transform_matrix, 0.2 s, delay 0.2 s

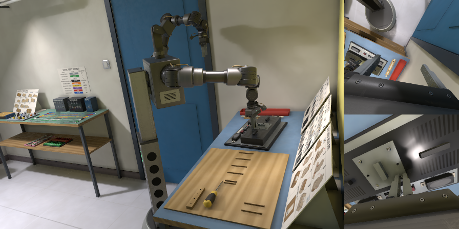R 541 -198 72, 0 1 -100, -82 -57 0, 8. L 430 289 508, 0 0 -100, 44 90 0, 110. Base. Camera -219 -1737 738, 16 94 -30, 97 -21 -15
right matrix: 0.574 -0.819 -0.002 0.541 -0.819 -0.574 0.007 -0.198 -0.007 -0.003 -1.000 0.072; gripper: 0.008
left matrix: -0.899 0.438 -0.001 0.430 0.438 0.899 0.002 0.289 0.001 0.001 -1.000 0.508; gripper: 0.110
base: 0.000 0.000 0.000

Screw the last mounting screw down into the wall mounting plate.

right matrix: -0.365 -0.931 0.000 0.541 -0.931 0.365 0.001 -0.197 -0.001 0.000 -1.000 0.073; gripper: 0.000
left matrix: -0.899 0.438 -0.001 0.430 0.438 0.899 0.002 0.289 0.001 0.001 -1.000 0.509
